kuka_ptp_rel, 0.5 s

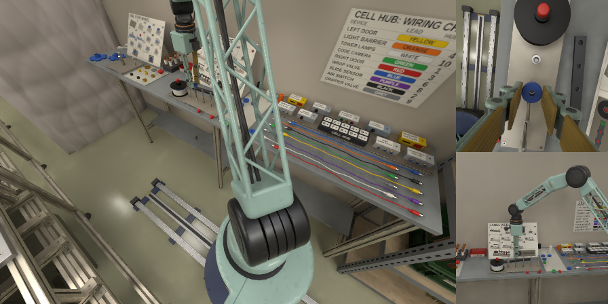R joints 35 36 91 0 53 -36, 707 -470 128, 0 0 -100, 1 -100 0, 35. Torso joints 48. Base. Camera 25 148 612, 37 -51 -77, -81 -59 0

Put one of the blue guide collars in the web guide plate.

PTP_REL {A1 -0.03, A2 2.60, A3 2.25, A4 0.00, A5 -4.84, A6 0.03}
GRIP(24.1)
